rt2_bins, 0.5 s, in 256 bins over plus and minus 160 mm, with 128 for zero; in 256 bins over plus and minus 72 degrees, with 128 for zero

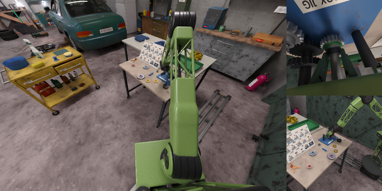R 962 -249 62, 39 -52 -76, 80 61 -1, 34. Base. Camera 17 186 793, 65 -7 -76, -11 -99 0

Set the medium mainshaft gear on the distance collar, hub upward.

0 127 129 129 128 128 128 134 128 128 128
